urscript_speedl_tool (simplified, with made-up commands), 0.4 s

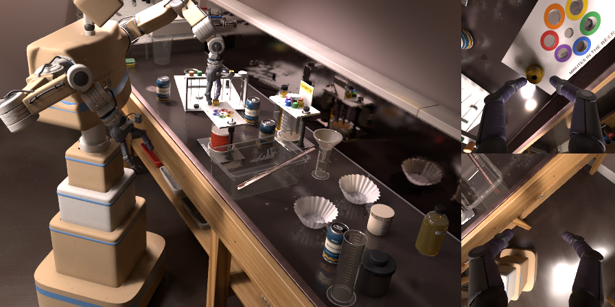R -212 811 1340, 57 82 2, -23 18 -95, 84, tips 0 -51 146, 0 50 146. L -13 862 1911, 0 100 -1, -43 0 -90, 38, tips 0 28 146, 0 -27 146. Base. Camera 1059, 3 50 86, 100 -7 0

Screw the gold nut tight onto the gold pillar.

right: speedl(in_tool([0.000, 0.000, 0.000, 0.00, 0.00, 0.00]), a=5)
right: rq_move(84)
right: set_thumb([0.000, 0.000, 0.000])
right: set_index([0.000, 0.000, 0.000])
left: speedl(in_tool([0.020, -0.014, 0.002, 0.00, -0.01, -0.06]), a=5)
left: rq_move(178)
left: set_thumb([0.000, 0.000, 0.000])
left: set_index([0.000, 0.000, 0.000])
set_base([0.000, 0.000, 0.000])
